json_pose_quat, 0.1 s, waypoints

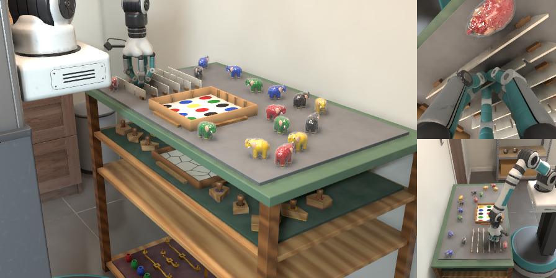R 461 341 41, 0 0 -100, 100 0 0, 10, tips 0 -11 147, 13 -5 148, 8 12 148, -8 12 148, -13 -5 148. Base. Camera -309 -1164 522, 53 76 -38, 82 -57 0
{"arm": {"position": [0.461, 0.341, 0.041], "rotation": [0.000, -0.707, -0.707, 0.000], "gripper": 0.010, "thumb": [0.000, -0.011, 0.147], "index": [0.013, -0.005, 0.148], "middle": [0.008, 0.012, 0.148], "ring": [-0.008, 0.012, 0.148], "little": [-0.013, -0.005, 0.148]}, "base": [0.000, 0.000, 0.000]}

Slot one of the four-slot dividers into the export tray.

{"arm": {"rotation": [0.001, -0.704, -0.710, -0.003], "gripper": 0.008, "thumb": [0.000, -0.005, 0.147], "index": [0.006, -0.002, 0.147], "middle": [0.009, 0.011, 0.147], "ring": [-0.009, 0.012, 0.147], "little": [-0.005, -0.002, 0.147]}, "base": [0.000, -0.001, 0.000]}
